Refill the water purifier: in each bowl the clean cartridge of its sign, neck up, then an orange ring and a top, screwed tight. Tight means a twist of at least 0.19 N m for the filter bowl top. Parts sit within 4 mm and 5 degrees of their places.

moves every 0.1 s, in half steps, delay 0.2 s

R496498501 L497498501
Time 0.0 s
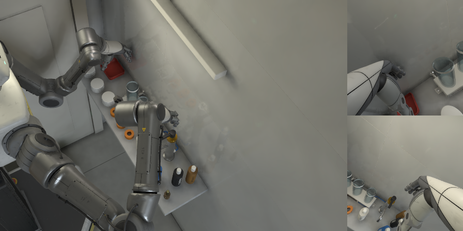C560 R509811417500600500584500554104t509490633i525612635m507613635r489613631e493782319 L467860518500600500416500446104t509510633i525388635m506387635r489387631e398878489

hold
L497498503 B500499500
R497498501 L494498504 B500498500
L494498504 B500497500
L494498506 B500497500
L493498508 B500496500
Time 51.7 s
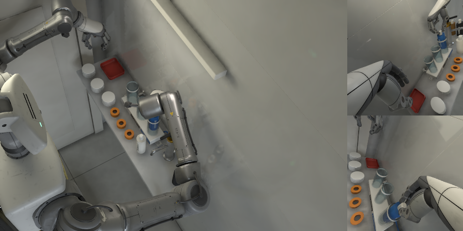C560 R509852455500600500530500595010t516536634i526562635m507563635r489547561e535809350 L447837522500600500401500487036t514476634i525423636m507424635r489457571e352819480

R499522497
R499508497
hold
hold
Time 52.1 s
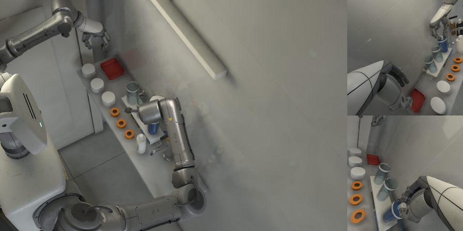C560 R509858455500600500530500595010t516536634i526562635m507563635r489547561e534812349 L447837522500600500401500487036t514476634i525423636m507424635r489457571e352819480

Rt501507498i499496498m500497498
R499498496500502500500t500502500i500499500m500499500
Rt500499500i500501500m500501500
R499494497
R499480496t500499500i500501500m500501500
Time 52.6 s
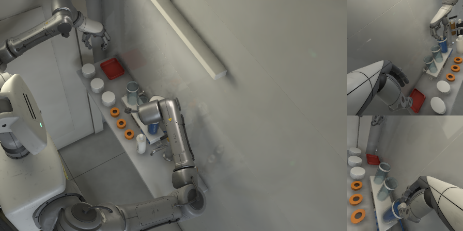C560 R509858455500600500531500595012t516535634i526562636m507564635r489547561e534812349 L447837522500600500401500487036t514476634i525423636m507424635r489457571e352819480

R503460491i500501500m500501500
R512440472t500497500i500503500m500503500e522476486
R521428452t499494500i500509500m500507500r500498505e530472468
R531432428t499491500i500511500m500510500r500499506e536472445
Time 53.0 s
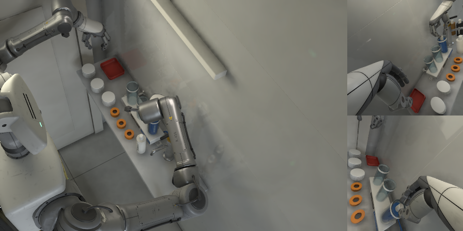C560 R509851453500600500531500595016t516533634i526564635m507565635r489547561e536809348 L447837522500600500401500487036t514476634i525423636m507424635r489457571e352819480

R541444413t499493500i499510500m500509500r500499506e538474427
R544460403r501499505e535478413
R546470399t500499500r501498504e529480404
R546480398r500499503e524480396
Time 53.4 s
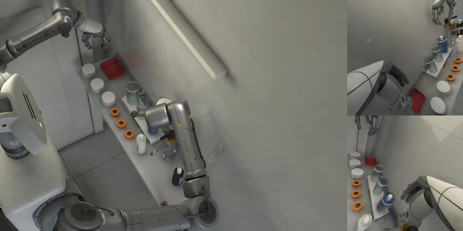C560 R517839437500600501531499595036t514525634i525576635m507576635r489544568e544804333 L447837522500600500401500487036t514476634i525423636m507424635r489457571e352819480

R549490396498498499500e515484391
R549504396e505490387
R546522399e495496386
R540548410499500502500
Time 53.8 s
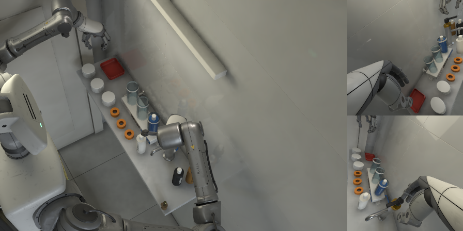C560 R527837417501600501530499595036t514524634i525577636m507577635r489543571e548801311 L447837522500600500401500487036t514476634i525423636m507424635r489457571e352819479

R534570427
R521580452
R512578472
R505562487
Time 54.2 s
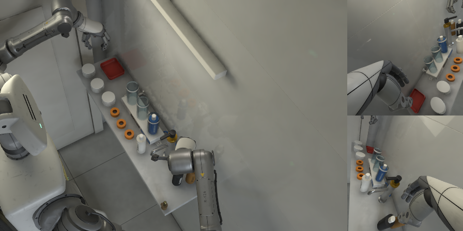C560 R534850403500600501530499595036t514524634i525577636m507577635r489543571e544803293 L447837522500600500401500487036t514476634i525423636m507424635r489457571e352819479

R500542494
R499520497
hold
hold
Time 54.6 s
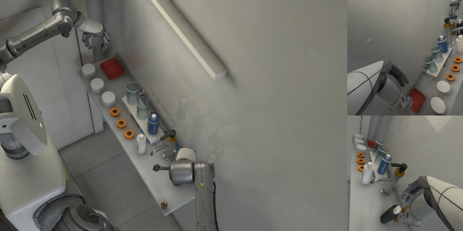C560 R535859401500600500530500595036t514524634i525577636m507577635r489543571e541807291 L447837522500600500401500487036t514476634i525423636m507424635r489457571e352819480

hold
R499512497t501504500i500496500m500496500
R498526495t501506500i500495500m500495500
R498532495i500495500m500495500
R499528497t501505500i500495500m500495500
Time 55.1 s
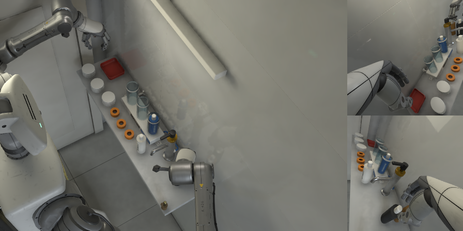C560 R535862401500600500530500595030t515528634i525574636m507573635r489543571e541808291 L447837522500600500401500487036t514476634i525423636m507424635r489457571e352819480

R499518497t501504500i500495500m500495500
Rt501504500i500495500m500495500
Rt501504500i500494500m500495500
Rt501504500i500494500m500495500
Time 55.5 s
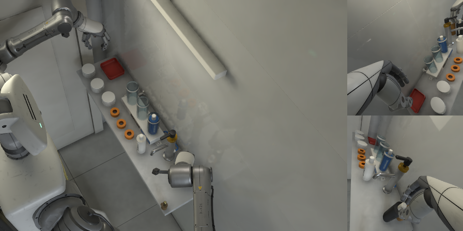C560 R535866401500600500530500595018t516533634i525567636m507567635r489543571e540810290 L447837522500600500401500487036t514476634i525423636m507424635r489457571e352819480

Rt501504500i500494500m500495500
Rt500501499i500499499m500499499
Rt501506498i500498498m500498498r500500499
Rt501507498r500500497
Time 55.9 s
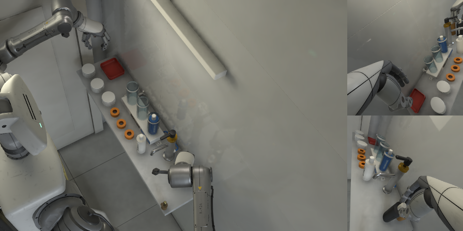C560 R535866401500600500530500595012t516535635i526563636m507564636r489543571e540810290 L447837522500600500401500487036t514476634i525423636m507424635r489457571e352819480

hold
Ri499497500m500497499r500500497
Rt500505499r500500497
Rt500505499r500500497
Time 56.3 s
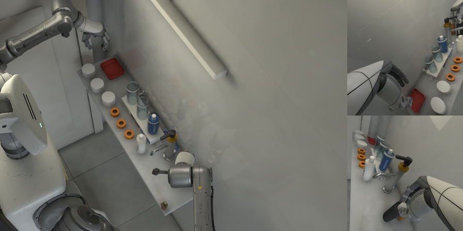C560 R535866401500600500530500595011t516536634i526563635m507564635r489544568e540810290 L447837522500600500401500487036t514476634i525423636m507424635r489457571e352819480

R499494497
R499480497r500501498
R498462499
R491434501500498500500
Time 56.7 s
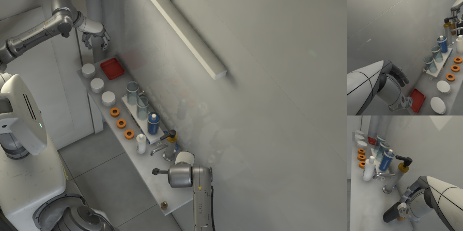C560 R535865401500600500530500595012t516536634i526563636m507564635r489544564e540809290 L447837522500600500401500487036t514476634i525423636m507424635r489457571e352819480

R482412502
R466402507500496500500
R452404511
R437410516498496499500
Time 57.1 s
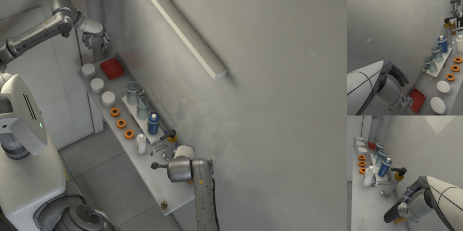C560 R531850402500600501529499596012t516536634i526563636m507564635r489545564e544802292 L447837522500600500401500487036t514476634i525423636m507424635r489457571e352819480

R425422520498494499500
R413434525500494500500
R404446526499494502500
R403454530499494502500
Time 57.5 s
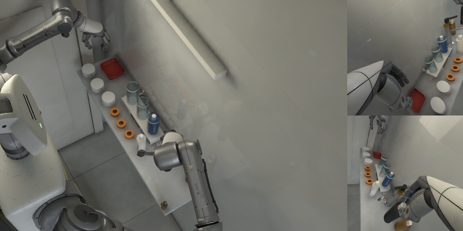C560 R517833406501600500526499597012t516536634i526563636m507564635r489545564e548797304 L447837522500600500401500487036t514476634i525423636m507424635r489457571e352819480

R403460536500494500500e500502610
R411464549500494500500e493504618
R421468563500494500500e484498624
R440472581499494502500e479490620
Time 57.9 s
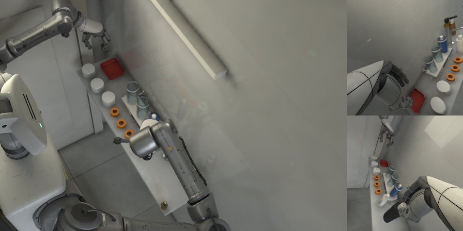C560 R498825414500600500522500598011t516536634i526563636m507564635r489545564e548797326 L447837522500600500401500487036t514476634i525423636m507424635r489457571e352819480

R457478593500494500500e475488608
R481484602502494501500e473490590
R500490604502494501500
R516496605502494501500
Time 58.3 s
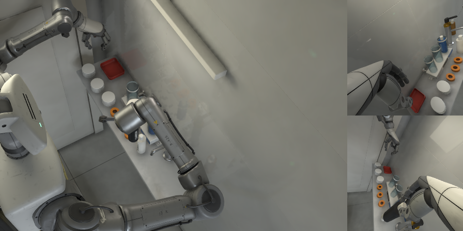C560 R488821433500600499518501598012t516536634i526563636m507564635r489545564e543795349 L447837523500600500401500487036t514476634i525423636m507424635r489457571e352819480

R525498604
R529502604503496499500e472492556
R530506602
R527510592504498499500e475486548
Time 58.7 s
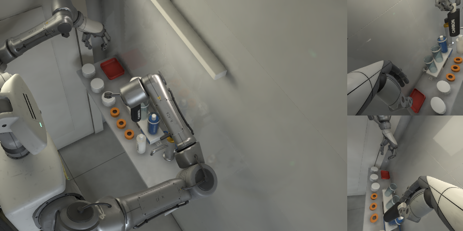C560 R492821455500600499514501599012t516536634i526563636m507564635r489545564e538791362 L447837522500600500401500487036t514476634i525423636m507424635r489457571e352819480

R524510576504498499500e485466542
R520512552e495462528
R513512530e498468518
R509508512e499484508
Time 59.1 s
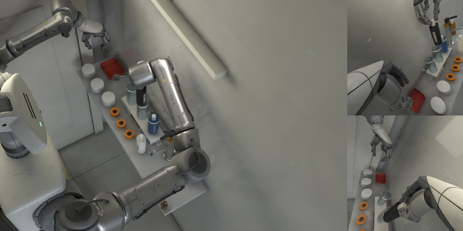C560 R496824471500600499512501599012t516536634i526563636m507564635r489545564e534785371 L447837522500600500401500487036t514476634i525423636m507424635r489457571e352819480

Re501492503
R501498496
hold
R499500497
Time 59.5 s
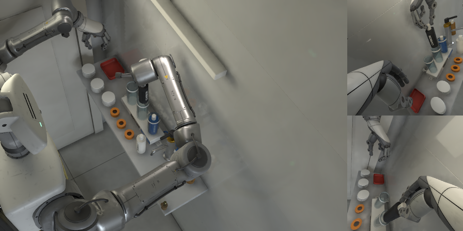C560 R497825473500600500513500599012t516536634i526563636m507564635r489545564e535783371 L447837522500600500401500487036t514476634i525423636m507424635r489457571e352819480

R498504499
R496510499e498492506
R496516499e501486504
R499518497e501488503
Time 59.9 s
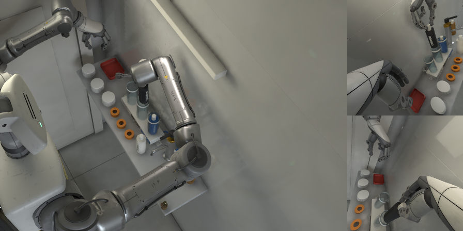C560 R496826474500600500512500599012t516536634i526563636m507564635r489545564e534783372 L447837522500600500401500487036t514476634i525423636m507424635r489457571e352819480

R499526496e497506501
R499538496e494522500
R501558496
R503570497
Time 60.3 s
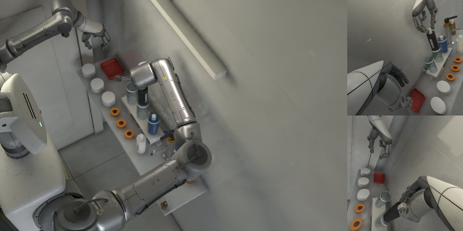C560 R496833474500600500513500599012t516536634i526563636m507564635r489545564e535783371 L447837522500600500401500487036t514476634i525423636m507424635r489457571e352819480

R501578496
R502578494
R500568494
R499554496e484538497
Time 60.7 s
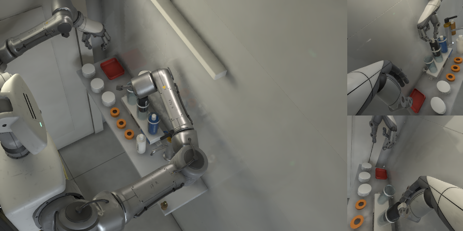C560 R497848474500600500512500599012t516536634i526563636m507564635r489545564e532791370 L447837522500600500401500487036t514476634i525423636m507424635r489457571e352819480

R499536497
R499522497
R499508496
R499502496
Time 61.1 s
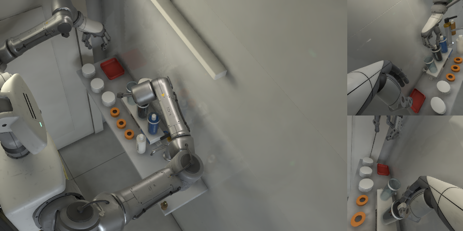C560 R497857474500600500513500599012t516536634i526563636m507564635r489545564e530797369 L447837522500600500401500487036t514476634i525423636m507424635r489457571e352819480

hold
hold
R499498497500502500500t501505499i500498499m500498500
Rt500502500i500499500m500499500
R499498497500502500500t500499500i500501500m500501500
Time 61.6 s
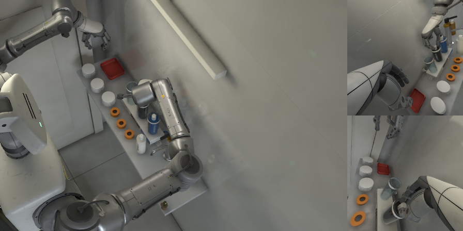C560 R497858474500600500513500599011t516536634i526563636m507564635r489545564e530797369 L447837522500600500401500487036t514476634i525423636m507424635r489457571e352819480

R499496496
R498484489t500499500i500501500m500501500
R496472475t500499500i500502500m500501500
R491470446500504500500t500497500i500503500m500503500
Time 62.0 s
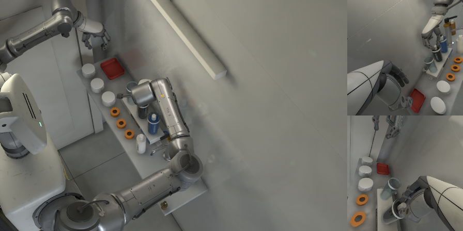C560 R497857473500600500514500599014t516534635i526564636m507565636r489545564e531796369 L447837522500600500401500487036t514476634i525423636m507424635r489457571e352819480

R487478415500506500500t499494499i500508499m500506499r500499502
R483490392500510500500t499492500i499509500m500502497r500499505e533514435
R485500387500512500500t499495500i500507500r500499506
R484510388497514501500m500502500
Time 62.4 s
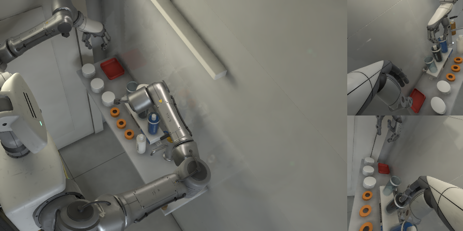C560 R495853459500600501518499598028t515529634i526572635m507572635r489544566e538796359 L447837522500600499401500487036t514476634i525423636m507424635r489457571e352819480

R484516388497516501500r500500503
R486520387497518501500
R493520387498518499500e511528426
R499520387498518499500e509528420
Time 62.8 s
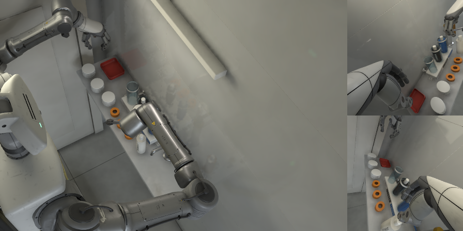C560 R492855437500600501529499596032t515526634i526575635m507575635r489543571e542801344 L447837522500600499401500487036t514476634i525423636m507424635r489457571e352819480

R506522386497518501500e508524416
R518522388497518501500e508516410
R527524393498518499500
R539524395498520499500
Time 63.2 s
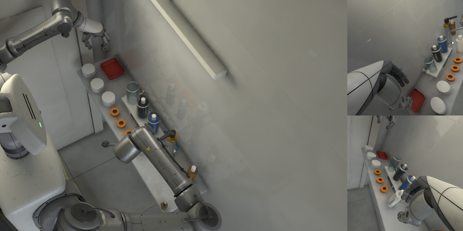C560 R494860414500600501540499591032t515526634i526575635m507574635r489543571e545806326 L447837522500600500401500487036t514476634i525423636m507424635r489457571e352819480

R548524400498518499500
R558524406498516499500
R565526410498516499500
R570528416500516500500
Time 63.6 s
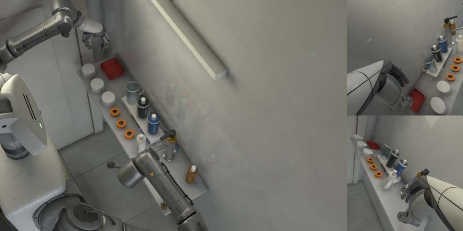C560 R504865394500600500552500586032t515526634i526575635m507574635r489543571e546804304 L447837522500600500401500487036t514476634i525423636m507424635r489457571e352819480

R568530420500512500500
R560534430500510500500
R550536441
R533536461500504500500
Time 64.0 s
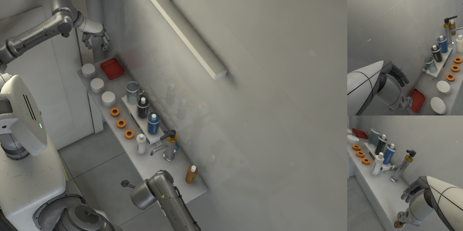C560 R518871379500600500559500581032t515526634i526575635m507574635r489543571e544797284 L447837522500600500401500487036t514476634i525423636m507424635r489457571e352819480

R515528480
R505516491
hold
R499500497
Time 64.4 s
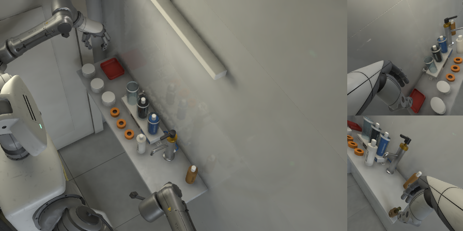C560 R522877374500600500561500579032t515526634i526575635m507574635r489543571e542796278 L447837522500600500401500487036t514476634i525423636m507424635r489457571e352819480

hold
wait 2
R498514499500508500500t501504500i500496500m499497500
R498530499500514500500t501506500i500495500m499495500
R496536499500516500500i500495500e480546504
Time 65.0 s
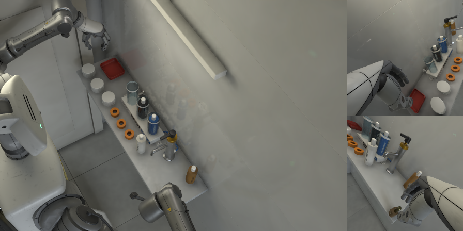C560 R522877374500600500561500579032t515526634i526575635m507574635r489543571e542797278 L447837522500600500401500487036t514476634i525423636m507424635r489457571e352819480

R496530501500514500500t501505500i500495500m500495500e442584473
R499520497500510500500t501504500i500495500m500496500e425592459
R501510492t501504500i500494500m500495500e449556470
Rt501504500i500494500m500495500
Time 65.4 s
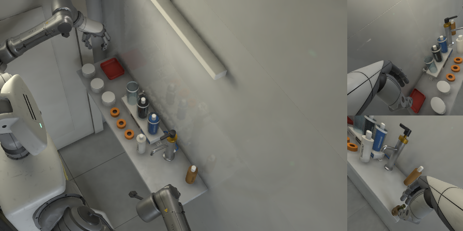C560 R522884374499600500569501572018t516533634i526568636m506568635r489543571e532811274 L447837522500600500401500487036t514476634i525423636m507424635r489457571e352819480

R501500498501500498500t501504500i500494500m500495500
Rt501504500i500494500m500495500
Rt501504500i500494500m500495500
Rt500499500m500495500
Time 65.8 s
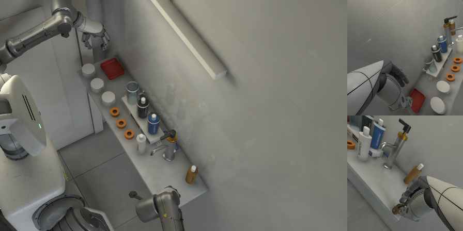C560 R522885373500600500570500572007t517538634i526561636m506562635r489543571e530813273 L447837522500600500401500487036t514476634i525423636m507424635r489457571e352819480

Rt500504499i499498499m500499499r500500499
Rt501508497i499498498m500499498r500500497
Rt501508498
Rt501508498i499496499m500497499r500500497
